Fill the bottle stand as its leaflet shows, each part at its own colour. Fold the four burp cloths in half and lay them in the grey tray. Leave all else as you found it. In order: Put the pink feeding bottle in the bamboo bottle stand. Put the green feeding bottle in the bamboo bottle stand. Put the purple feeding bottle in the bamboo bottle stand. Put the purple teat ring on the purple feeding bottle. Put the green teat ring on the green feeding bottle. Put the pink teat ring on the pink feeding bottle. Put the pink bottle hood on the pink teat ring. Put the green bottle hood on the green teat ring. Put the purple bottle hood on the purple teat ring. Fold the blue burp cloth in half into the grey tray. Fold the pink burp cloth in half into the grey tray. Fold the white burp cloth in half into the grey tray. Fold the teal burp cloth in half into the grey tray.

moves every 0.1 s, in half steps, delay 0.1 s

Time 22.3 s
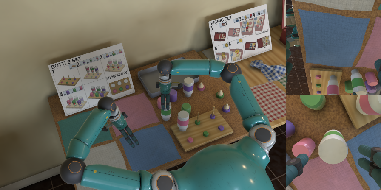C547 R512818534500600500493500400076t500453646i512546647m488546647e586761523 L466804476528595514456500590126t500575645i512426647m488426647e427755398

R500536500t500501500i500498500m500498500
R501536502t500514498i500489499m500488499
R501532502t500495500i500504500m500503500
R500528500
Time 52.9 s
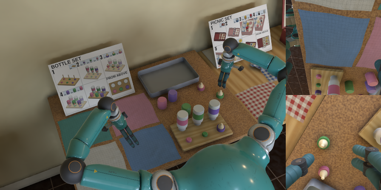C547 R591813564500600499452499412059t500461645i512538647m488536647e647763515 L466805476528595514456500590126t500575645i512426647m488426647e427755398

R494564541e479514515
R495568525
R497562511
R499554503
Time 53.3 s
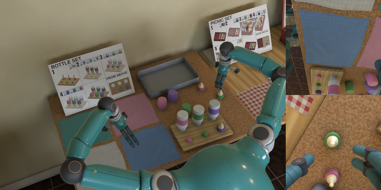C547 R590827572500600500452500412059t500461645i512538647m488536647e642766519 L466805476528595514456500590126t500575645i512426647m488426647e427755398

R500544500
R500528500
hold
hold
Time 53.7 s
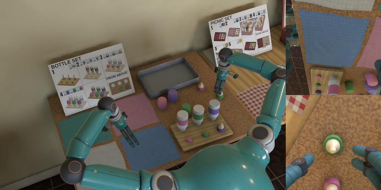C547 R590835572500600500452500412059t500461645i512538647m488536647e642770519 L466804476528595514456500590126t500575645i512426647m488426647e427755398

hold
R500500500
R500506500m500499500
R500522500t500506500i500495499m500495499
R500536500t500504501i500496500m500498500
R501542502t500507499i500494499m500494499
